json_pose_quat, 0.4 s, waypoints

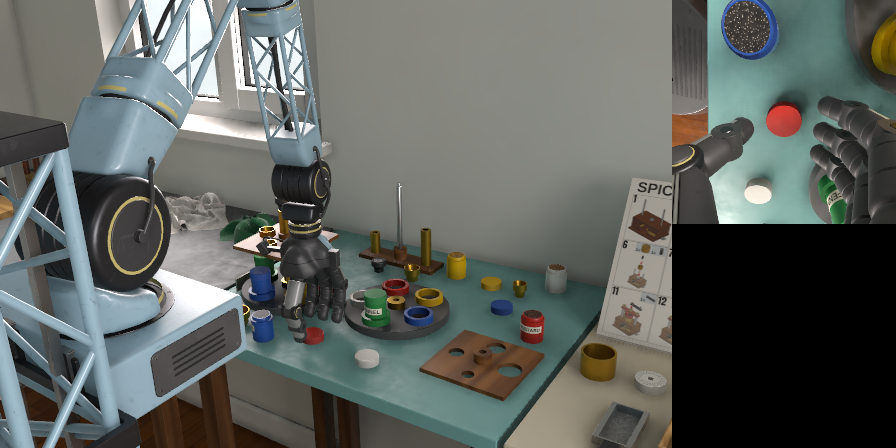R 532 82 42, 0 0 -100, 98 18 0, 64, tips 0 -45 176, 30 43 178, 0 43 179, -30 43 178. Camera -401 -733 713, 73 58 -36, 61 -79 -5
{"arm": {"position": [0.532, 0.082, 0.042], "rotation": [0.001, -0.642, -0.767, 0.002], "gripper": 0.064, "thumb": [0.000, -0.045, 0.176], "index": [0.030, 0.043, 0.178], "middle": [0.000, 0.043, 0.179], "ring": [-0.030, 0.043, 0.178]}}

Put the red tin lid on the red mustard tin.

{"arm": {"position": [0.532, 0.082, 0.028], "rotation": [0.000, -0.645, -0.764, 0.000], "gripper": 0.057, "thumb": [0.000, -0.040, 0.176], "index": [0.030, 0.038, 0.178], "middle": [0.000, 0.037, 0.179], "ring": [-0.030, 0.037, 0.178]}}
